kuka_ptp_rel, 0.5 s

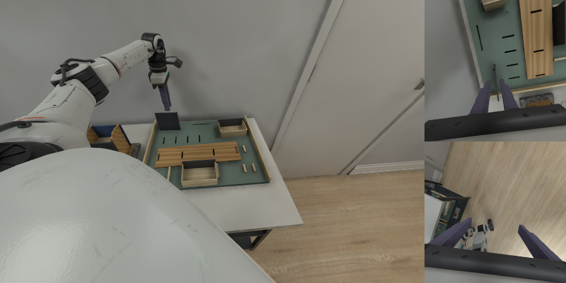R joints 124 80 -93 117 -70 114 -114, 330 -380 1121, 0 0 -100, -42 -91 0, 128. L joints 78 69 -67 51 -100 95 -64, 452 646 963, 1 0 -100, -70 -72 -1, 26. Torso joints 390. Base. Head 43 45. Camera 129 56 1362, 52 48 -71, 68 -73 0

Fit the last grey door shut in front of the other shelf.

L: PTP_REL {A1 -5.75, A2 -0.82, A3 -0.56, A4 -1.39, A5 2.14, A6 -5.99, A7 -0.91}
